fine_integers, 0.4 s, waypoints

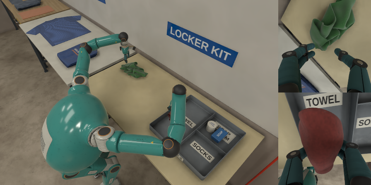R 529 -244 932, 0 1 -100, 11 -99 -1, 22, tips 0 -25 145, 12 15 146, -12 15 147. L 539 449 952, 12 19 -98, -51 -83 -22, 51, tips 0 35 145, 12 -33 146, -12 -33 146. Base. Camera 38 -748 1856, 31 62 -72, 88 -48 -3
52933,-24354,93217,-31278,-1761,-54,2236,0,-2456,14544,1152,1508,14642,-1151,1471,14710,53909,44872,95208,-28182,7893,-975,5086,0,3468,14512,1152,-3312,14649,-1151,-3344,14641,0,0,0

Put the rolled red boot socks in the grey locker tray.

54681,-40118,93024,-31259,-2608,-64,2137,0,-2454,14517,1151,1457,14700,-1152,1384,14692,53616,44369,94411,-27483,7569,-1255,5121,0,3484,14524,1151,-3384,14647,-1151,-3373,14641,6,-1,-2
